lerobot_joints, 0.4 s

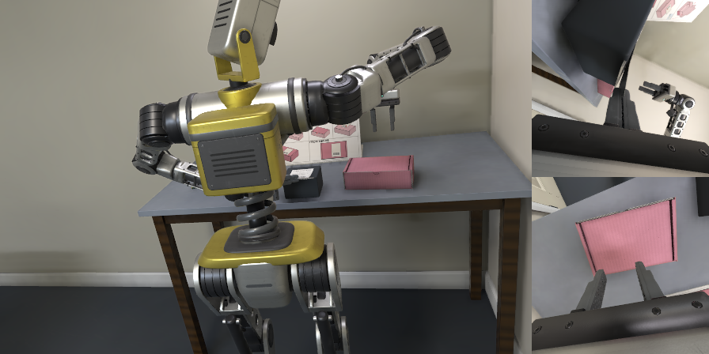R joints 111 53 -121 82 108 -83 35, 483 -347 185, -9 1 -100, 19 98 0, 45. L joints 58 36 -116 118 -59 -44 33, 354 -43 88, 57 -81 -16, 23 -2 97, 0. Torso joints 432. Base. Camera -873 -228 571, 91 21 -35, 15 -97 -17
{"right_j1.pos": 111.4, "right_j2.pos": 52.5, "right_j3.pos": -121.4, "right_j4.pos": 81.9, "right_j5.pos": 107.8, "right_j6.pos": -82.5, "right_j7.pos": 34.8, "right_grip.pos": 41, "left_j1.pos": 57.8, "left_j2.pos": 36.5, "left_j3.pos": -116.1, "left_j4.pos": 117.9, "left_j5.pos": -58.8, "left_j6.pos": -43.6, "left_j7.pos": 33.3, "left_grip.pos": 0, "t1.pos": 431.8, "forward.pos": 0.0, "left.pos": 0.0, "turn_left.pos": 0.0}

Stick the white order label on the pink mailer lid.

{"right_j1.pos": 111.5, "right_j2.pos": 52.5, "right_j3.pos": -121.4, "right_j4.pos": 81.8, "right_j5.pos": 107.8, "right_j6.pos": -82.5, "right_j7.pos": 34.7, "right_grip.pos": 41, "left_j1.pos": 66.5, "left_j2.pos": 33.2, "left_j3.pos": -115.2, "left_j4.pos": 126.3, "left_j5.pos": -41.9, "left_j6.pos": -48.0, "left_j7.pos": 23.8, "left_grip.pos": 0, "t1.pos": 431.7, "forward.pos": 0.0, "left.pos": 0.0, "turn_left.pos": 0.0}
